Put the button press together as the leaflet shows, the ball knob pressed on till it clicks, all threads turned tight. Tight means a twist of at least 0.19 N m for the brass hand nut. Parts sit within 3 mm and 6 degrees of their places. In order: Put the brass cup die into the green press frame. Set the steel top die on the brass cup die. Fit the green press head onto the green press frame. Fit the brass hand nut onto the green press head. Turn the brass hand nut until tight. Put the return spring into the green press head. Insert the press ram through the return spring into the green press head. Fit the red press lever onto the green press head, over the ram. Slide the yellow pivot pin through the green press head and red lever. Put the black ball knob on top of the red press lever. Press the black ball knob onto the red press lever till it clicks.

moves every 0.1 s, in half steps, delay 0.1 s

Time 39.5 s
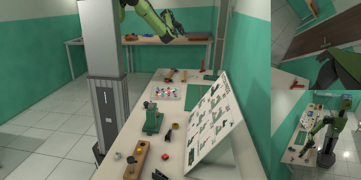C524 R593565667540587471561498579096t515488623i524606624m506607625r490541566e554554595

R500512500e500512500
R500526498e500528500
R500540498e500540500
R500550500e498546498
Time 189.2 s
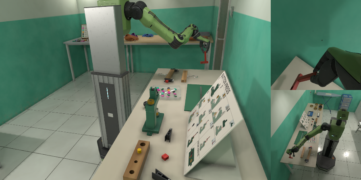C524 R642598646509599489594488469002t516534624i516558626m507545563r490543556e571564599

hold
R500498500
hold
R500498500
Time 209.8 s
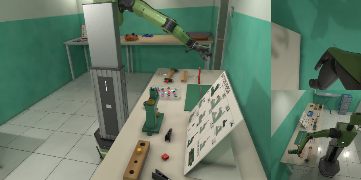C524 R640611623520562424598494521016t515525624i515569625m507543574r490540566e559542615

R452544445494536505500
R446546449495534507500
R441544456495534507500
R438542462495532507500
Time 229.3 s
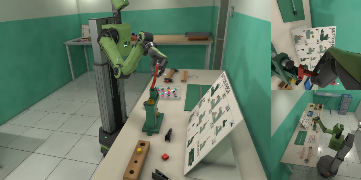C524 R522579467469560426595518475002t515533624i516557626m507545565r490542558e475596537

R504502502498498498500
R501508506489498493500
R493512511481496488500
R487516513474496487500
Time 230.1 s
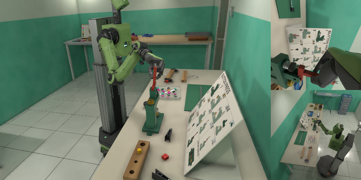C524 R520584470481545413598499478002t515533624i516557626m507545565r490542558e457610542

R496502504
hold
hold
R500500502
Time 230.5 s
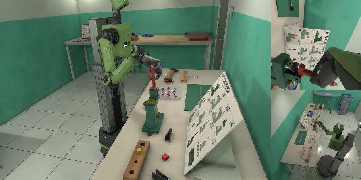C524 R519584471484541410598495480002t515533624i516557626m507545565r490542558e455611543

R500502502498498502500
R502506502496498504500
R502506504496496504500
R502508504498498504500
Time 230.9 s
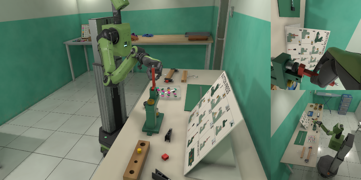C524 R519585471484540410598497482002t515533624i516557626m507545565r490542558e454612543

R502506504498498504500
R502506502498498504500
R502504502498498502500
hold
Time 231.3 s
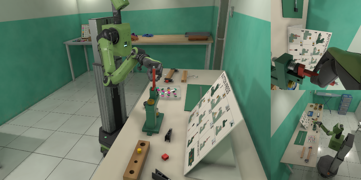C524 R520587472485538409599500483002t515533624i516557626m507545565r490542558e454613544

hold
R500500500t500505499i501495499
Rt500502500i500498500
Rt500499500i500501500
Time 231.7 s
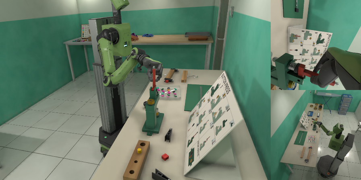C524 R520587472485538409599499484003t515533624i516558626m507545565r490542558e454613544

Rt500498500i500502500
Rt500496499i500503499
Rt500496500i499504500
Rt500492500i499510499m500499503r500499504
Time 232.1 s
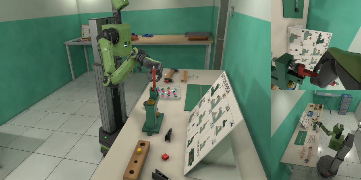C524 R520587472485538409599499484007t515531624i516560626m507545565r490542558e454613544

Rt500495501i499509500m500499505r500499505
Rm499501504r500498506
Rt500499500m499501504r500499505
Rm499501503
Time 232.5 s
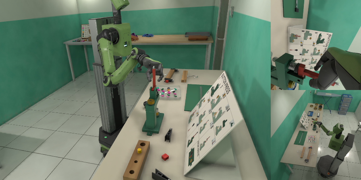C524 R520587472485538409599499484017t515525625i515569625m506544569r490540563e454613544

Rm500500502
Rm500500502r500500501
hold
Rm500500502
R500500502
R501496514500498500500
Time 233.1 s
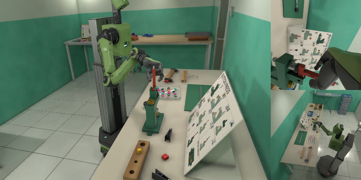C524 R520587472485538409599499484017t515525624i515570626m506544573r490540566e454613544

R503492528m500499501
R506486542502496500500
R508482554504494500500
R510478559504494500500
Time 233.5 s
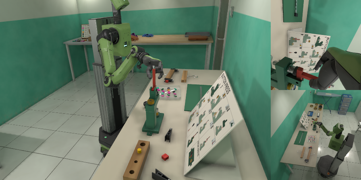C524 R521585478487539409599499486017t515525624i515570626m506543574r490540566e455614545

R508470555504494500500
R504450542508500499500
R499432528512504501500
R497422524514506503500
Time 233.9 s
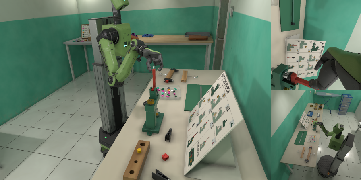C524 R522577488490543410599499488017t515525624i515570626m506543574r490540566e462614547

R495428525514504503500
R494444523510502501500
R496464517506500501500
R497482508
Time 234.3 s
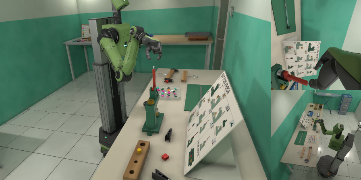C524 R521563494487550415599502486017t515525624i515570626m506543574r490540566e477602542

hold
hold
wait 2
R500502500
hold
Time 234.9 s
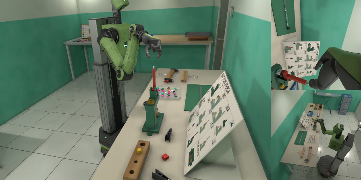C524 R521563494487551415599502486017t515525624i515570626m506543574r490540566e477601542

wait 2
B500500498
B499500491
B499500480
B498500468
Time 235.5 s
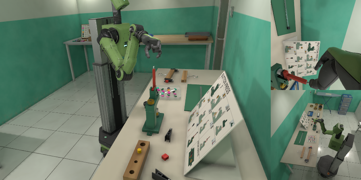C524 R518563493485551415599503485017t515525624i515570626m506543574r490540566e474601542

B498500458
R498500498 B497500450
R498500500500502500500 B497500441
R498500500 B496500434
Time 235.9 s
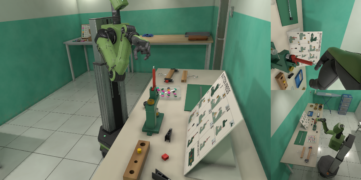C524 R497563487475551418596502472017t515525624i515570626m506543574r490540566e458601541

B496500428
B496500423
B496500420
R500500500 B495500417
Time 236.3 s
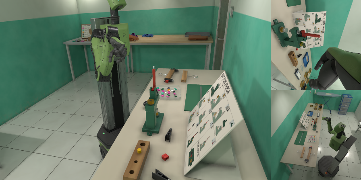C524 R466563483460551424589502455017t515525624i515570626m506543574r490540566e440601542

B495500416
B495500417
B496500419
B496500422
